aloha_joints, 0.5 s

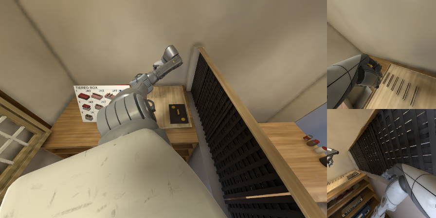R joints -59 5 10 138 91 -68 -27, 140 -163 125, 0 85 -52, 99 8 14, 104, tips 9 -10 133, 25 112 135, 6 113 135, -11 113 131. L joints 18 62 4 64 19 -105 98, 424 854 255, 0 0 -100, 58 -82 0, 0, tips 26 -81 105, 25 -114 134, 5 -39 108, -11 -43 71. Torso joints 917. Base. Head 64 48. Camera 87 75 763, 29 60 -75, 90 -43 0
[0.319, 1.076, 0.074, 1.111, 0.331, -1.834, 1.710, 0.00, 0.026, -0.081, 0.105, 0.025, -0.114, 0.134, 0.005, -0.039, 0.108, -0.011, -0.043, 0.071, -1.038, 0.083, 0.169, 2.405, 1.586, -1.195, -0.475, 1.00, 0.009, -0.010, 0.133, 0.025, 0.112, 0.135, 0.006, 0.113, 0.135, -0.011, 0.113, 0.131, 0.917, 0.000, 0.000, 0.000, 1.122, 0.844]

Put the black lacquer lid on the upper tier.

[0.107, 1.038, 0.155, 1.523, 0.351, -1.831, 1.559, 0.41, 0.014, -0.025, 0.134, 0.026, -0.097, 0.135, 0.007, -0.070, 0.135, -0.011, -0.043, 0.071, -1.038, 0.083, 0.169, 2.406, 1.585, -1.195, -0.475, 1.00, 0.009, -0.010, 0.133, 0.025, 0.112, 0.135, 0.007, 0.113, 0.135, -0.011, 0.113, 0.131, 0.917, 0.000, 0.000, 0.000, 1.121, 0.844]
